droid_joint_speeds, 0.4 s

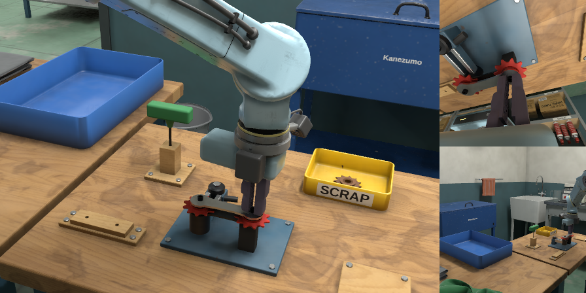R joints 14 41 -33 88 6 69 115, 522 -318 886, -1 1 -100, -14 -99 0, 6. Torso joints 424. Camera -14 -439 1272, 83 27 -48, 33 -94 4

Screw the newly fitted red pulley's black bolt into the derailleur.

[-0.13, 0.06, -0.23, 0.01, 0.15, 0.07, 0.65, 1.00, 0.000]
